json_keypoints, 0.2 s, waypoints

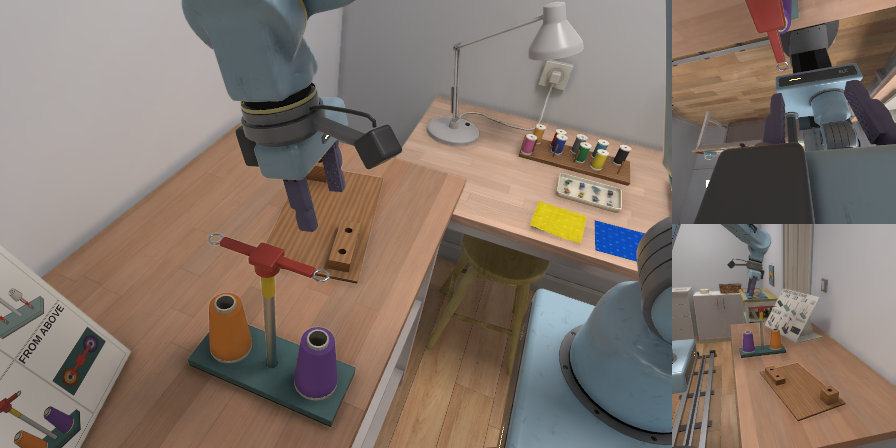R 435 144 290, -26 0 -97, 3 -100 0, 60. Camera 279 465 587, 28 -70 -65, -91 -41 6
{"arm": {"points": [465.5, 144.3, 406.0, 433.7, 183.7, 290.1, 435.9, 104.2, 289.8]}}

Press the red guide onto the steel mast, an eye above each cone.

{"done": true}
